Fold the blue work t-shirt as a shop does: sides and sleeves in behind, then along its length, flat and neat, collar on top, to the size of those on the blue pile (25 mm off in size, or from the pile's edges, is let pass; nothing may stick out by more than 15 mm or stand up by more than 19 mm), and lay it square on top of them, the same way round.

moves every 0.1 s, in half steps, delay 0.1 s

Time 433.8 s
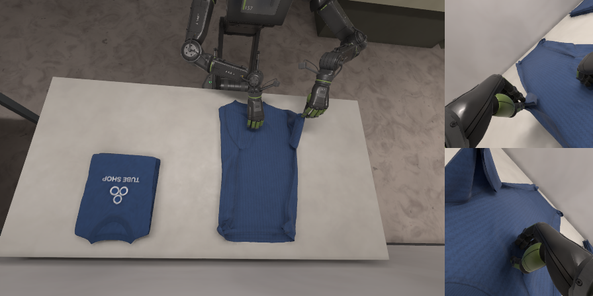C571 R561731357501600495520495402023t515527624i521567625m504563625r488564622l472565609e486687416 L609695353496597476517524596000t513459624i522447626m504454625r487453621l473451609e670677437

R499498496i500497500m500495500r500495500l501495500
R499498496t500504500i500497500m500495500r500495500l501495500
R499498496t499504500i500496500m500495500r500495500l500495500
R499498496t499504500m500495500r500495500l500496500
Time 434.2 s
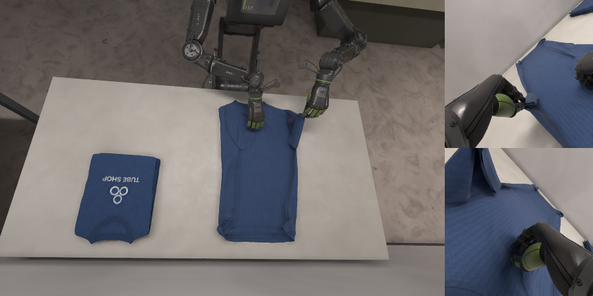C571 R561731355501600495520495402014t516531624i521563625m504557625r488558622l473559609e487687415 L609695353496597476517524596000t513459624i522447626m504454625r487453621l473451609e670677437

R499496497t500504500i500496500m500495500r500495500l500495500
R499496497t500504500i500496500m500495500r500495500l500495500
R499498496t500504500i500496500m500495500r500495500l500495500
Rt500504500i500496500m500495500r500495500l500495500
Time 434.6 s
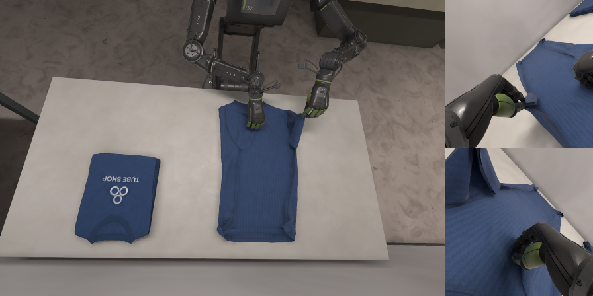C571 R562731354501600495520495402003t515536624i521559625m504551625r488552622l472553609e487686415 L609695353496597476517524596000t513459624i522447626m504454625r487453621l473451609e670677437

Rt500505500i500496500r500496500
Rt500505500i500496500
Rt500505500i500496500
Rt500506500i500496500
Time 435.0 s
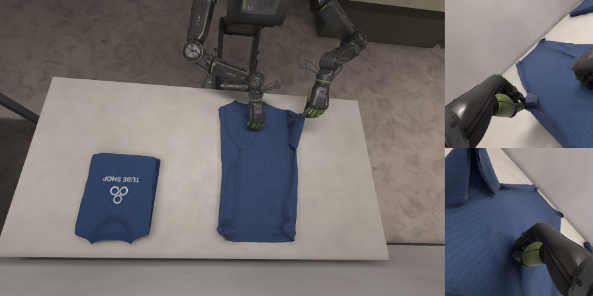C571 R562731354501600495520495402000t515540625i521554625m504547626r488547622l472549609e487686415 L609695353496597476517524596000t513459624i522447626m504454625r487453621l473451609e670677437

R497490501498500499500t500506500i500495500
R497480501t500506499i500495499
R496470499496500499500i500496499
R496468499494500498500t501513496i499492497m500497498
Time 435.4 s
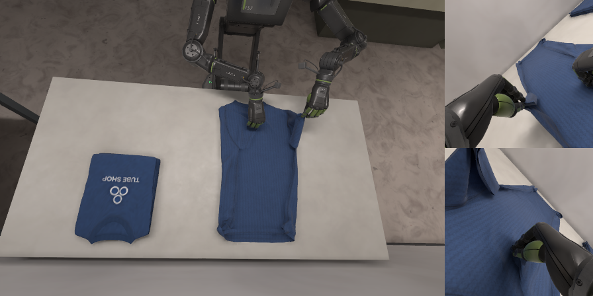C571 R562728354501600494520494402000t515542626i522552626m504548626r488547622l472549609e487685415 L609695353496597476517524596000t513459624i522447626m504454625r487453621l473451609e670677437

R496470499494500500500t501519493i498489496m501495497
R496472499496500501500t502521492i498488495m501494497
R496482501498500499500
Rt500499499i500498499m500503499r500504500l500504500
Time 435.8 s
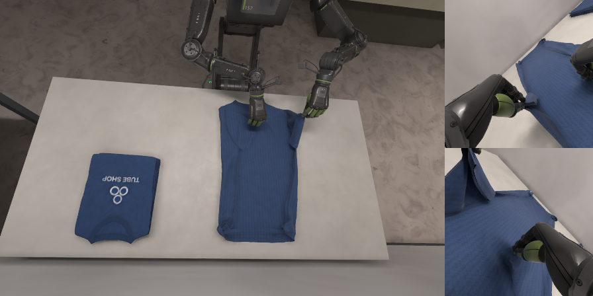C571 R561722353501599490520490403000t515545625i521552626m504547626r488547622l472549609e486684414 L609695353496597476517524596000t513459624i522447626m504454625r487453621l473451609e670677437

R499498502
hold
Rt501508497i499494498m500499500
Rt501505498i500496498m500499500
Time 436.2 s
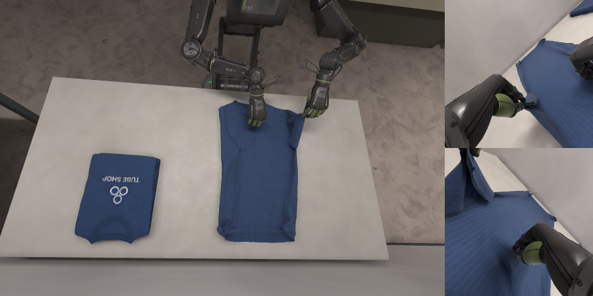C571 R561722353502599490520490403000t515543624i521552626m504550625r488551622l472552609e486684414 L609695353496597476517524596000t513459624i522447626m504454625r487453621l473451609e670677437

Rt501505499i500496499
Rt501504499
hold
Rt500503499i499497499m500501500
Rm500501500
Rm500500499
Ri500497499m500499500
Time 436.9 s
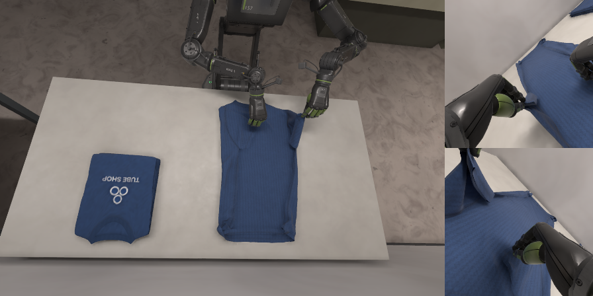C571 R561722353502599490520490403000t514542625i521552626m504550625r488551622l472552609e486684414 L609695353496597476517524596000t513459624i522447626m504454625r487453621l473451609e670677437

hold
hold
hold
Ri500498499
Rt500503499
hold
hold
Ri499497499
Rt501504499
hold
Ri500497499
Rt500503499
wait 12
R495498507i500498499m500500499l500501500e494494498
R490498509498502499500t500496500i500504501m500506501r500506500l499506501
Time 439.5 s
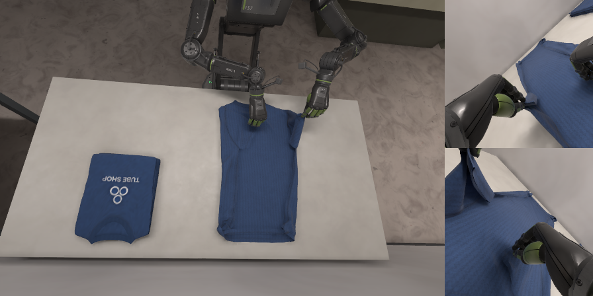C571 R561722353502599490520490403000t515543625i522552626m504550625r488551622l472552609e485683414 L609695353496597476517524596000t513459624i522447626m504454625r487453621l473451609e670677437

R487498512498504499500t500485500i501514501m500515501r500514501l499515501
R486500514500504500500t500481500i500518500m500519501r500518501l500516500
R488502515500504500500t500483500i499515500m500513499r500512499l501515499
R489502513500506500500i499508499m500509500r500508499l501508499
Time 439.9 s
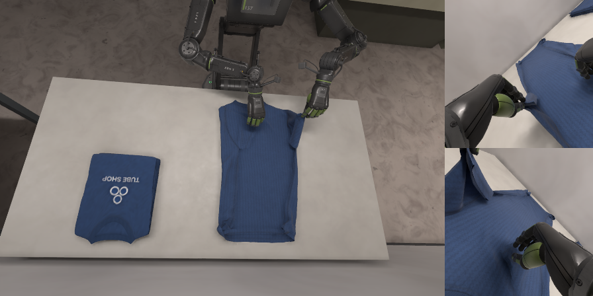C571 R559723356502599489517489402028t515525625i522569626m504568626r488568622l472570610e483684415 L609695353496597476517524596000t513459624i522447626m504454625r487453621l473451609e670677437

R492504512m500505500r500505499l501505500
R490506509502504501500m500503500
R490510509502506501500
R493512508503506499500
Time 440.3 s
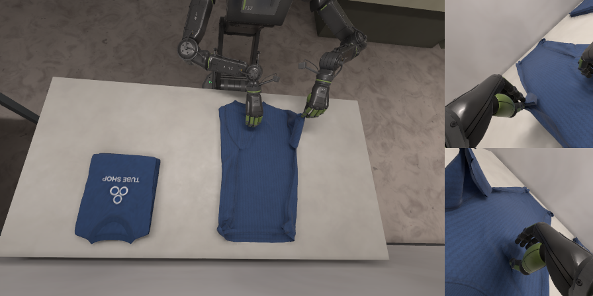C571 R557724358501599490514490402036t515521625i521572626m504572625r487573621l472575610e482686416 L609695353496597476517524596000t513459624i522447626m504454625r487453621l473451609e670677437

R496518505504506499500
R497522503506506502500
R499520504504502501500
R499514502503500499500
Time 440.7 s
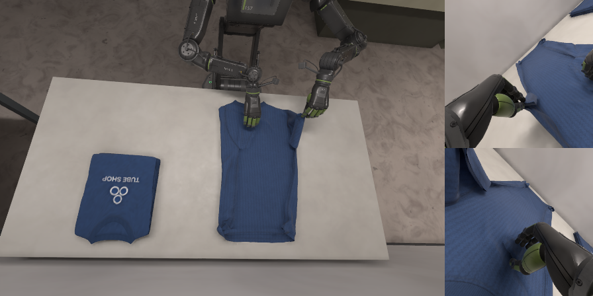C571 R556729358500600493510493401036t514521625i521572626m504573625r487573621l472575610e483688416 L609695353496597476517524596000t513459624i522447626m504454625r487453621l473451609e670677437

R498510499503500499500
R499508497
hold
hold
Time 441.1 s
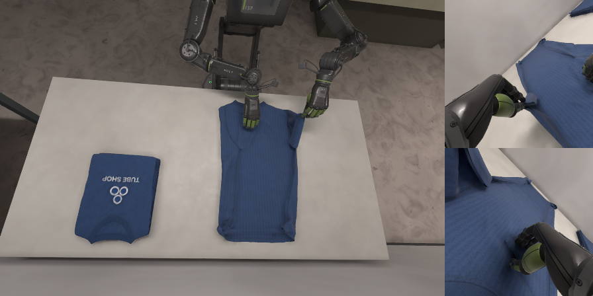C571 R557731358501600495510495401036t514521625i521572626m504573625r487573621l472575610e484688417 L609695353496597476517524596000t513459624i522447626m504454625r487453621l473451609e670677437

hold
R497498501t501506500i500494500m500495500r500495500l500496500
R498498499
Rt500506500i500494500m500495500l500496500
R498498499t500505500i500494500m500495500r500495500l500495500
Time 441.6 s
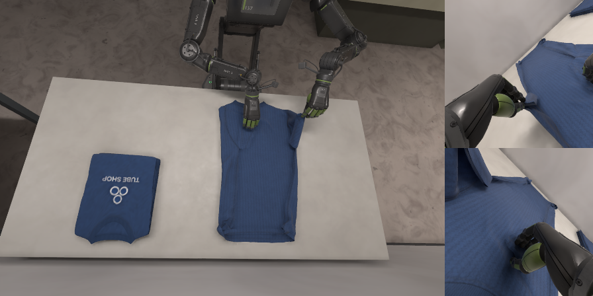C571 R557731358501600495510495401026t515526625i521567626m504568625r487568621l472571610e484688417 L609695353496597476517524596000t513459624i522447626m504454625r487453621l473451609e670677437

R498498499t500505500i500494500m500495500l500495500
R499496497t500505500i500494500m500495500r500495500l500495500
Rt500505500i500493500m500495500r500495500l500494500
R498498499t500505500i500493500m500495500r500495500l500494500
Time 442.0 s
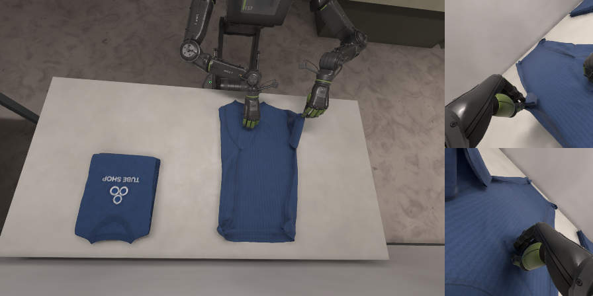C571 R557731357501600495510495401014t515532625i521560626m504562625r487563621l472565610e484688417 L609695353496597476517524596000t513459624i522447626m504454625r487453621l473451609e670677437

Rt500505500i500493500m500495500r500495500l500494500
R498498499t500505500i500493499m500495500r500495500l500494500
R498498499t500505500i500492498m500494500r500495500l500494500
R499498497t500506500m500494500r500495500l501494500
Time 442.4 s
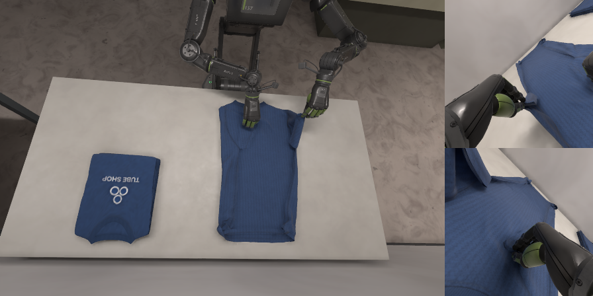C571 R557731356501600495510495401002t515537625i521552626m504556626r487557622l472557610e484688416 L609695353496597476517524596000t513459624i522447626m504454625r487453621l473451609e670677437

Rt500508500m500494500r500495500l501494499
R500498500t500505499m500493499r500495500l500494499
Rt500508497m500497498r500494500
Rt501517494i498490496m501494497l500498500
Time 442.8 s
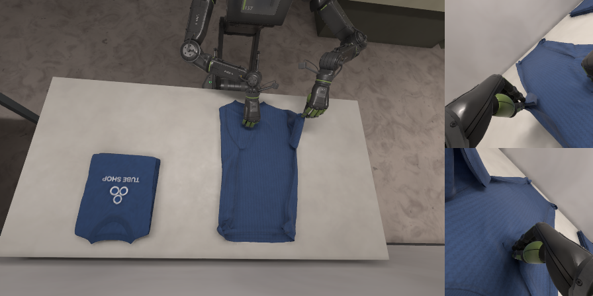C571 R557731356501600495510495401000t515537626i522551626m504550626r487550622l472550609e485688416 L609695353496597476517524596000t513459624i522447626m504454625r487453621l473451609e670677437

Rt502525492i498487495m501494497
Rt502526491m501493497
R497496501
R497490501
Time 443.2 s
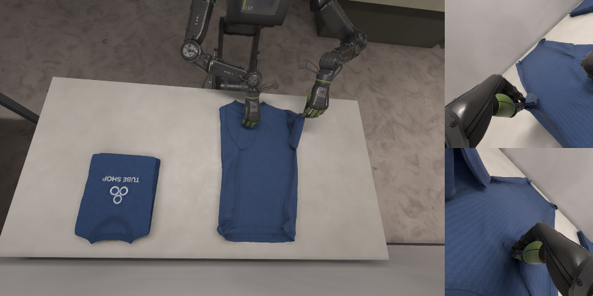C571 R557731356501600495510495401000t515540626i523551626m504550626r487547622l472549609e485688416 L609695353496597476517524596000t513459624i522447626m504454625r487453621l473451609e670677437

R498480499497498501500i497487495
R498474499494496500500
R498470499494496500500
R498472499496498499500
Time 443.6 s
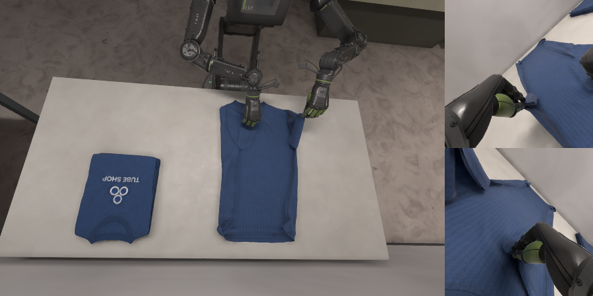C571 R557727355501600492512492401000t515540626i522551626m504550626r487547622l472549609e484686416 L609695353496597476517524596000t513459624i522447626m504454625r487453621l473451609e670677437

R500476500496498499500e496486494
R497484501
hold
hold
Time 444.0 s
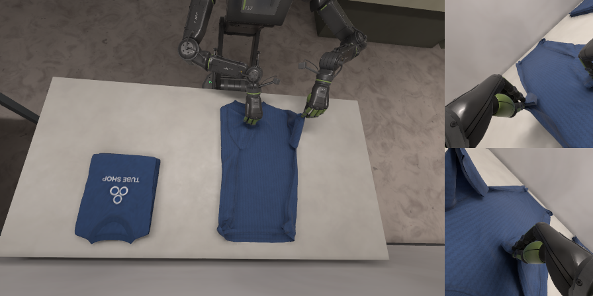C571 R557723355501599490513490401000t515540626i522551626m504550626r487547622l472549609e483684415 L609695353496597476517524596000t513459624i522447626m504454625r487453621l473451609e670677437

hold
R500482500498498499500
R501466496498496499500
R502454494498496499500
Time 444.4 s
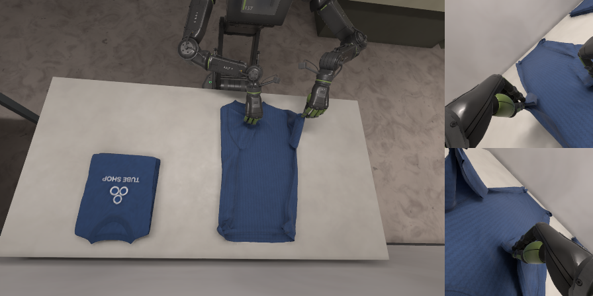C571 R557720354501599489515489402000t515540626i522551626m504550626r487547622l472549609e483683414 L609695353496597476517524596000t513459624i522447626m504454625r487453621l473451609e670677437

R506452496498494499500
R508456494496494499500
R509464493496494499500
R513476494498492499500
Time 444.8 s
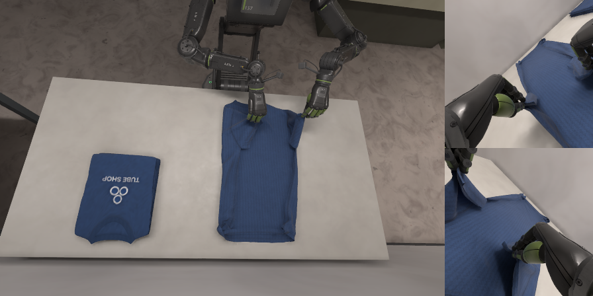C571 R559711352503599487519487403000t515540626i522551626m504550626r487547622l472549609e483679413 L609695353496597476517524596000t513459624i522447626m504454625r487453621l473451609e670677437

R517488495498490499500
R522494493498490499500
R524496492500490500500
R524498493500488500500
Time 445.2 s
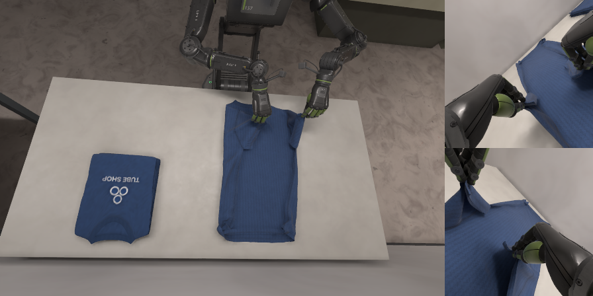C571 R564710350504599487526486404000t515540626i522551626m504550626r487547622l472549609e487678411 L609695353496597476517524596000t513459624i522447626m504454625r487453621l473451609e670677437

R521500495498490499500
R518506498498492499500
R513514498500492500500e510498497
R510522497500494500500
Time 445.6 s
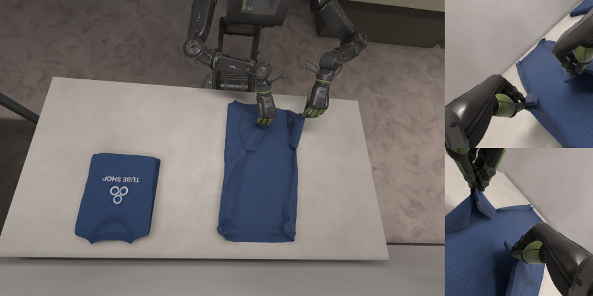C571 R568712349504599487533486407000t514540626i522551626m504550626r487547622l472549609e489678411 L609695353496597476517524596000t513459624i522447626m504454625r487453621l473451609e670678437

R507524498498494499500
R506526500500494500500
R504522499500496500500
R502510501
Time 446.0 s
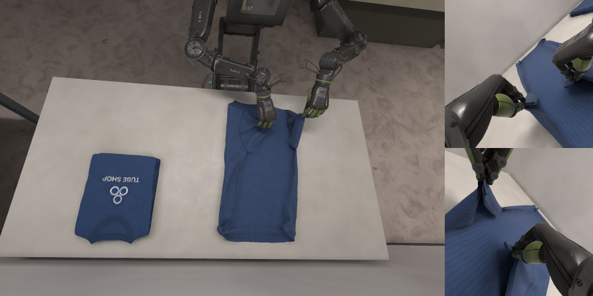C571 R570717348505599487537486408000t514540626i522551626m504550626r487547622l472549609e490680411 L609695353496597476517524596000t513459624i522447626m504454625r487453621l473451609e670678437

R499502502
hold
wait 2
R497506503
R496514505
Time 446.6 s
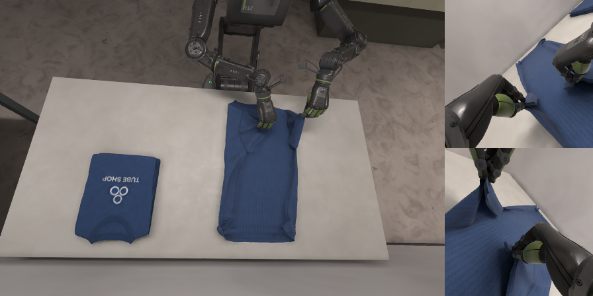C571 R570718348505599487537486408000t514540626i522551626m504550626r487547622l472549609e491681412 L609695353496597476517524596000t513459624i522447626m504454625r487453621l473451609e670678437

R495522507
R496524505
R496524505
R495524507
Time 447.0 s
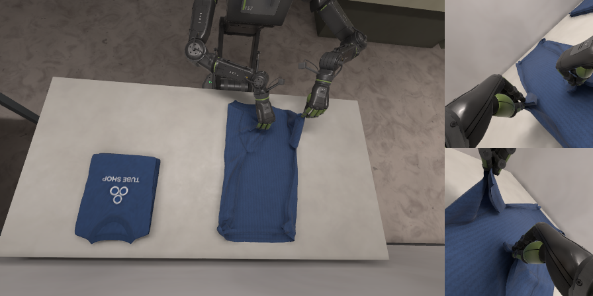C571 R570723349505599487537486408000t514540626i522551626m504550626r487547622l472549609e490684413 L609695353496597476517524596000t513459624i522447626m504454625r487453621l473451609e670678437

R497524508
R498520506
R498518506
R499514504
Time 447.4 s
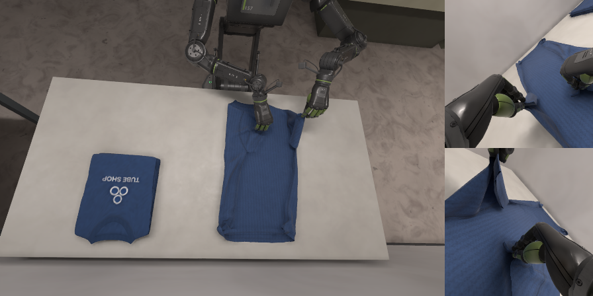C571 R570729350505599487537486408000t514540626i522551626m504550626r487547622l472549609e490686414 L609695353496597476517524596000t513459624i522447626m504454625r487453621l473451609e670678437

hold
hold
hold
R502498501
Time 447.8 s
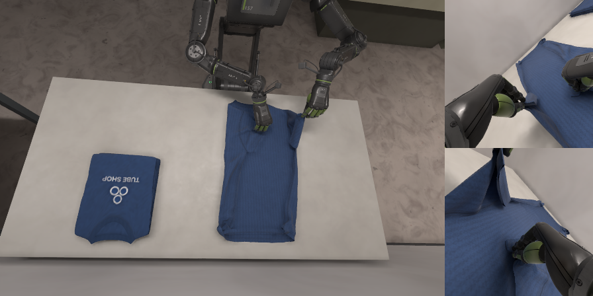C571 R570730350505599487537486408000t514540626i522551626m504550626r487547622l472549609e490687414 L609695353496597476517524596000t513459624i522447626m504454625r487453621l473451609e670678437

R505498498
R506498496
R505498498
R503498499
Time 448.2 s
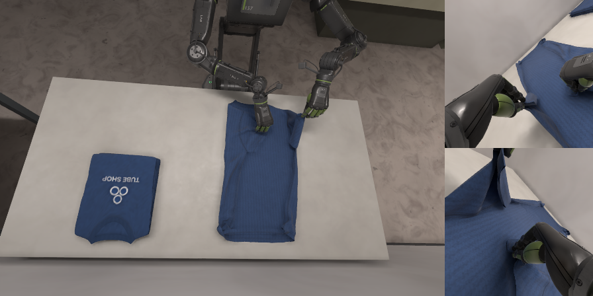C571 R571731349505599487537486408000t514540626i522551626m504550626r487547622l472549609e492687414 L609695353496597476517524596000t513459624i522447626m504454625r487453621l473451609e670678437

hold
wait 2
Rt502520493i498490496m500495498r500502500l500502501
Rt501506497i499501499m500505499r499511501l498509501
Rt501490499i499513501m500518501r499519501l499519501
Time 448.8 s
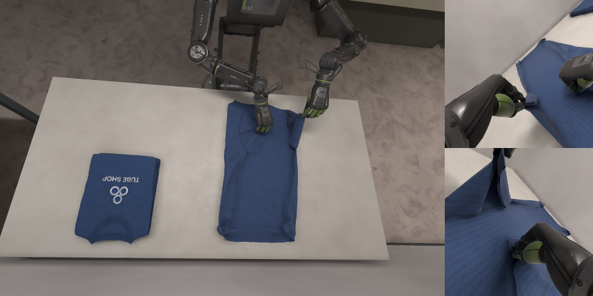C571 R571731349505599487537486408000t514539626i521551626m504551626r487550622l472552610e492687414 L609695353496597476517524596000t513459624i522447626m504454625r487453621l473451609e670678437

Rt501485499i500518500m500514500r500516500l500517500
Rt502484499i500518499m500512500r501508499
Rt500491499i500510499m500506499r501507499l501507499
Rt500497500i500503500l501504499
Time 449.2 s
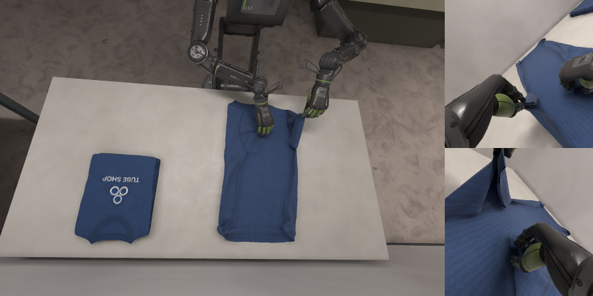C571 R571731349505599487537486408029t515524624i521569626m504567625r487566621l472569610e492687414 L609695353496597476517524596000t513459624i522447626m504454625r487453621l473451609e670678437

hold
Rr500501500
Rt500501500
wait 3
R497496501
hold
R499494502
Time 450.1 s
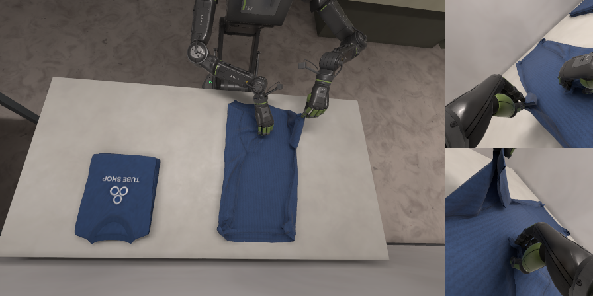C571 R571731349505599487537486408030t515524625i521569626m504569625r488570621l472572609e492687414 L609695353496597476517524596000t513459624i522447626m504454625r487453621l473451609e670678437

hold
R499494504
R497488503
R496478501
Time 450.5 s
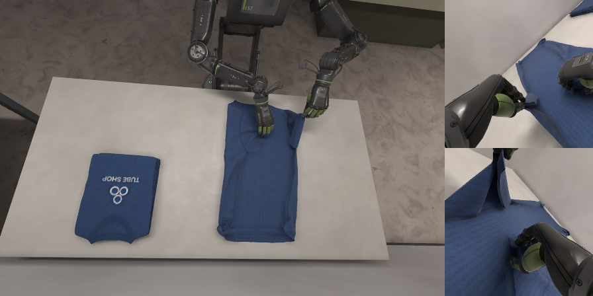C571 R571729349505599487537486408030t515524625i521569626m504569625r488570621l472572609e492686414 L609695353496597476517524596000t513459624i522447626m504454625r487453621l473451609e670678437

R495468502e494480492
R494460504
R489458502
R482460504
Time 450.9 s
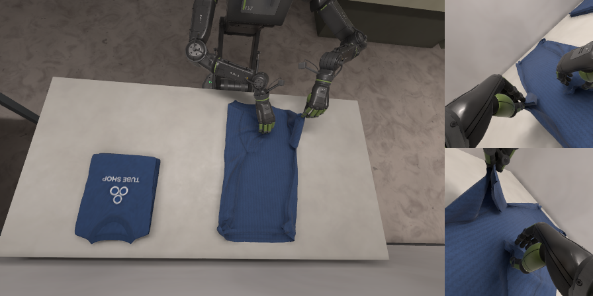C571 R570722349505599487537486408030t515524625i521569626m504569625r488570621l472572609e490682412 L609695353496597476517524596000t513459624i522447626m504454625r487453621l473451609e670677437

R464462504498500499500
R443462505
R423462507499500497500
R408464508
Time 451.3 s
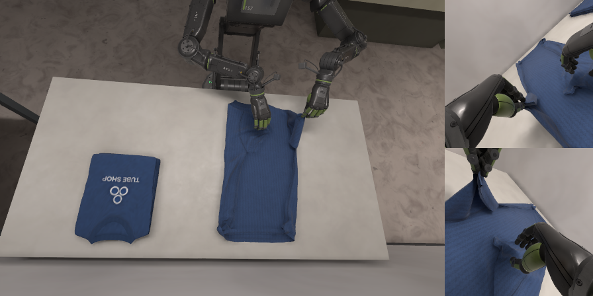C571 R559714350506599485537484408030t515524625i521569626m504569625r488570621l472572609e479680414 L609695353496597476517524596000t513459624i522447626m504454625r487453621l473451609e670677437

R404468508498500499500e417478526
R402472508 L499496502
R406476507498500499500
R413480507
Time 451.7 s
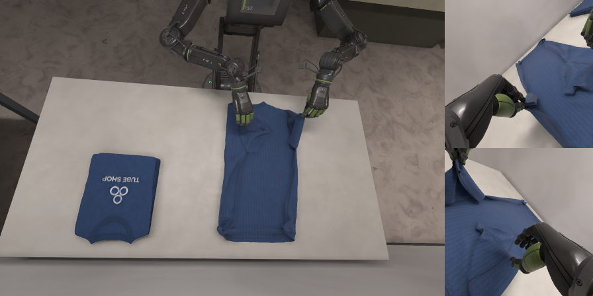C571 R538708352506598484536482409030t515524625i521569626m504569625r488570621l472572609e461676421 L609695353496597476517524596000t513459624i522447626m504454625r487453621l473451609e670677437

R414482508498502499500
R417484507498504499500
R419486507498504499500
R421488508500504500500
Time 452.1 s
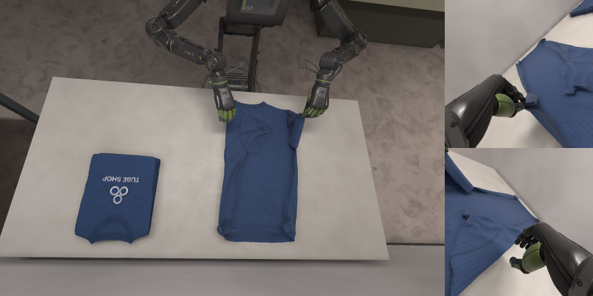C571 R519704353506598482534481408030t515524625i521569626m504569625r488570621l472572609e448673431 L609695353496597476517524596000t513459624i522447626m504454625r487453621l473451609e670677437

R423490509500504500500e456480542
R425492508498504499500e458478542
R430492507498504499500
R434494506
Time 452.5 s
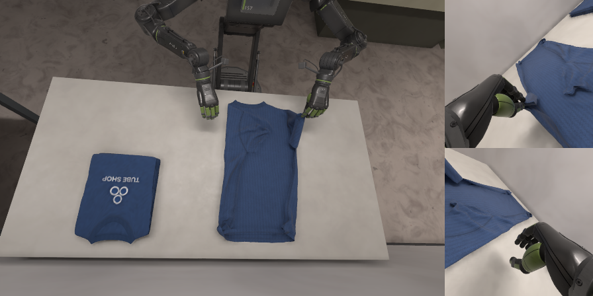C571 R501702355506598481532480407030t515524625i521569626m504569625r488570621l472572609e439669440 L609695353496597476517524596000t513459624i522447626m504454625r487453621l473451609e670678437

R440494507500502500500
R445496506498502499500
R460498505498502499500
R482498504
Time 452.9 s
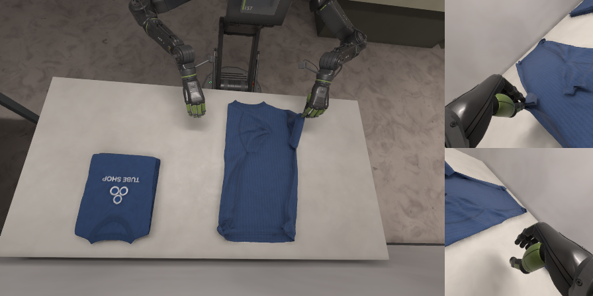C571 R491702356506598480530479407030t515524625i521569626m504569625r488570621l472572609e434667447 L608695353496597476517524596000t513459624i522447626m504454625r487453621l473451609e670677437

hold
hold
hold
hold
hold
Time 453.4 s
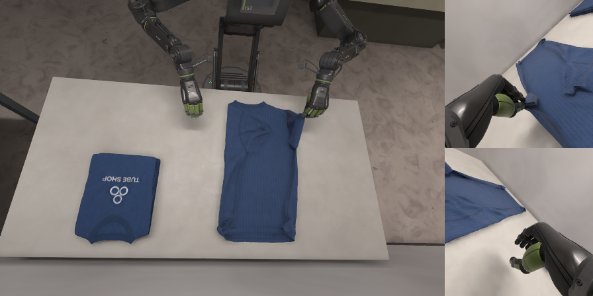C571 R491702356506598480530479407030t515524625i521569626m504569625r488570621l472572609e434666448 L609695353496597476517524596000t513459624i522447626m504454625r487453621l473451609e670677437

R503496503
hold
R502498501
hold
hold
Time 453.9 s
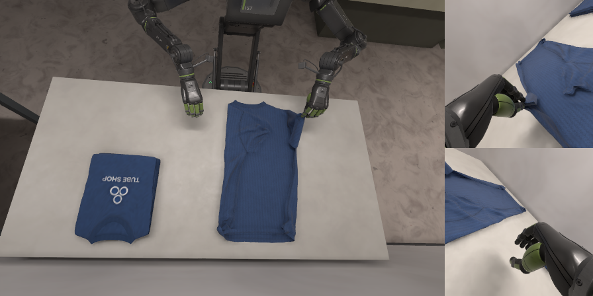C571 R491702356506598480530479407030t515524625i521569626m504569625r488570621l472572609e434667447 L609695353496597476517524596000t513459624i522447626m504454625r487453621l473451609e670677437

R521504507500498500500t500506500i500494500m500495500r500496500l500495500 L508500503
R540512512502496501500 L514502503
R553518517502496501500t500505500i500493500m500495500r500496500l500495500 L520502505500498500500
R560522517502496501500t500505500i500493500m500495500r500496500l500495500 L524504504
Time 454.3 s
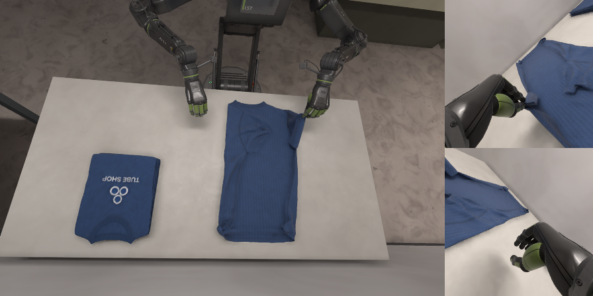C571 R498705358506598481532480407019t515530625i521563626m504564625r488566621l472567609e436669445 L611696353496597476516524596000t513459624i522447626m504454625r487453621l473451609e671677439

R565524519502494501500t500505500i500493500m500495500r500496500l500495500 L526506505500498500500
R569524520502492501500t500505500m500495500r500496500l500495500 L530510506
R569526520502492501500i500498499m500498500r500495500l500495500 L532512507500498500500
R571528521502492501500t500505498i500496498m500499499r500495500e532520469 L532512505
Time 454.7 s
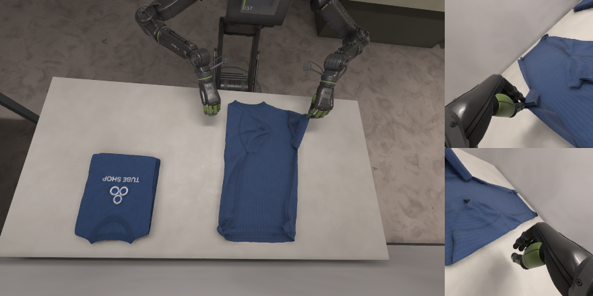C571 R513711361507598483537482409007t515535625i521556626m504559625r488561621l472560609e441674439 L617698354496597476515524596000t513459624i522447626m504454625r487453621l473451609e675677443

R574530520502494501500t500501500i500499500m500499500 L534516506500496500500
R574530520502496501500t500505499i500498500r500498500 L538520505
R573532522504496501500t501509497i500496498m500497499 L542528506500496500500
R573530522t501514495i499493497m500496498 L544532507498494499500e517494529
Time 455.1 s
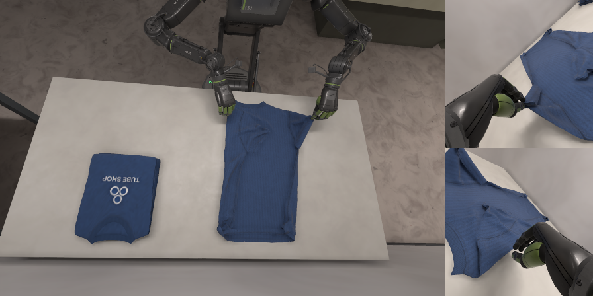C571 R530718365507599486541484410000t516541623i521553624m504557625r488557621l472559609e450680432 L626704354497597476512524596000t513459624i522447626m504454625r487453621l473451609e678676449

R565530519502496501500t499496501i500503501m500499500 L540532506
R553530517502496501500 L534528506500496500500
R536528513 L526518505
R521524507 L516508503500498500500
